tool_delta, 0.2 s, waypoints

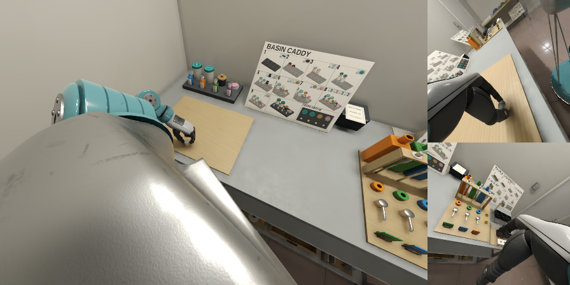R 547 276 -173, 0 100 0, 83 0 56, 96, tips 15 -12 123, 21 106 124, 4 106 125. L -114 501 351, 0 100 0, -100 0 10, 9, tips 15 -29 124, 15 -62 125, 7 -44 69. Base. Camera 538, 0 82 57, 100 0 0

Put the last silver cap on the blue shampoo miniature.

L489502479500500492491t501493498i501507498m500500498 B500500500
